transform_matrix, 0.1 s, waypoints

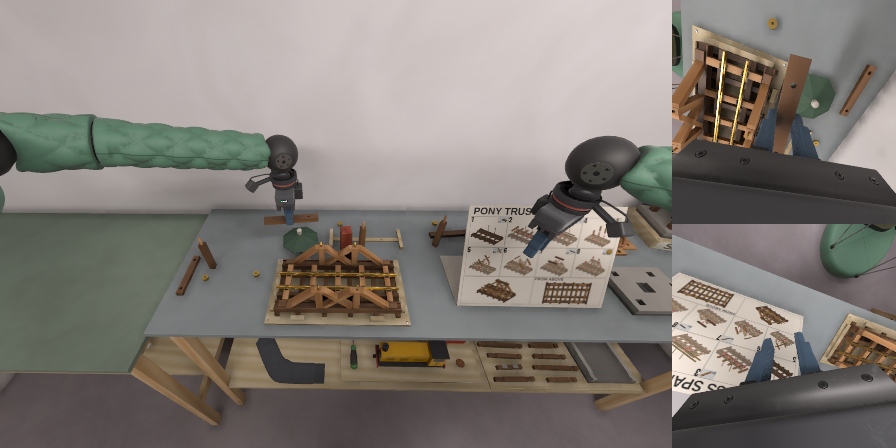R 541 -428 1162, 0 0 -100, -54 84 0, 30. L 724 152 1074, 0 0 -100, 99 12 0, 21. Base. Head 1 43. Camera 145 0 1599, 73 2 -69, 3 -100 0
right matrix: -0.840 -0.543 -0.004 0.541 -0.543 0.840 -0.004 -0.428 0.005 -0.001 -1.000 1.162; gripper: 0.030
left matrix: -0.124 0.992 -0.002 0.724 0.992 0.124 0.003 0.152 0.003 -0.001 -1.000 1.074; gripper: 0.021
base: 0.000 0.000 0.000
head: 0.025 0.750

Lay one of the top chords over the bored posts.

right matrix: -0.840 -0.543 -0.004 0.542 -0.543 0.840 -0.003 -0.428 0.005 0.000 -1.000 1.163
left matrix: -0.134 0.991 -0.002 0.703 0.991 0.134 0.000 0.083 0.000 -0.002 -1.000 1.089; gripper: 0.000
head: 0.023 0.749
